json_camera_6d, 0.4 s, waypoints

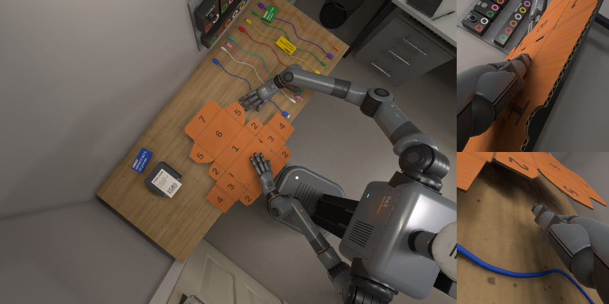R 152 -257 1296, -28 12 95, -83 47 -30, 27, tips 58 103 74, 33 140 100, 6 153 102, -22 144 97. L 142 95 1290, -49 -33 81, 14 88 45, 27, tips 54 -105 74, 33 -144 95, 6 -153 102, -22 -144 97. Base. Camera 2068, 0 -8 -100
{"right": {"position": [0.152, -0.257, 1.296], "rotation": [0.489, 0.872, 0.033, -0.826, 0.475, -0.303], "gripper": 0.027, "thumb": [0.058, 0.103, 0.074], "index": [0.033, 0.140, 0.100], "middle": [0.006, 0.153, 0.102], "ring": [-0.022, 0.144, 0.097]}, "left": {"position": [0.142, 0.095, 1.290], "rotation": [0.860, -0.334, 0.386, 0.142, 0.883, 0.448], "gripper": 0.027, "thumb": [0.054, -0.105, 0.074], "index": [0.033, -0.144, 0.095], "middle": [0.006, -0.153, 0.102], "ring": [-0.022, -0.144, 0.097]}, "base": [0.000, 0.000, 0.000]}

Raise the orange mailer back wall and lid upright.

{"right": {"position": [0.108, -0.210, 1.295], "rotation": [0.486, 0.873, 0.036, -0.828, 0.474, -0.299], "gripper": 0.027, "thumb": [0.058, 0.103, 0.074], "index": [0.034, 0.142, 0.096], "middle": [0.006, 0.153, 0.102], "ring": [-0.022, 0.143, 0.098]}, "left": {"position": [0.138, 0.098, 1.299], "rotation": [0.853, -0.325, 0.408, 0.146, 0.900, 0.410], "gripper": 0.029, "thumb": [0.058, -0.103, 0.074], "index": [0.034, -0.144, 0.090], "middle": [0.006, -0.152, 0.102], "ring": [-0.022, -0.144, 0.097]}, "base": [0.000, 0.000, 0.000]}
